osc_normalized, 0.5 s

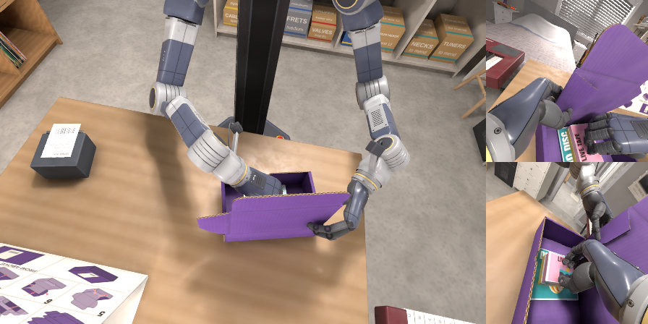R 521 -17 825, 5 13 -99, 28 95 14, 24, tips 15 28 124, 21 66 125, 4 67 125, -13 67 122, -27 70 109. L 598 76 890, 7 -88 -47, -100 -7 -1, 6, tips 14 -40 121, 20 -61 124, 4 -61 124, -12 -62 120, -28 -61 109. Base. Camera 786 -119 1475, -50 6 -86, 3 100 5

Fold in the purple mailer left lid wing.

[0.000, -0.002, 0.000, 0.000, 0.000, 0.000, 0.35, 0.007, 0.000, 0.002, 0.000, 0.000, 0.000, 0.000, 0.000, 0.000, 0.000, 0.000, 0.000, 0.000, 0.000, 0.000, -0.014, 0.050, -0.002, -0.004, 0.006, -0.029, 0.04, 0.008, 0.171, 0.020, 0.000, -0.081, 0.007, 0.000, -0.079, 0.006, 0.000, -0.072, 0.006, 0.003, -0.096, 0.001, 0.000, 0.000, 0.000]
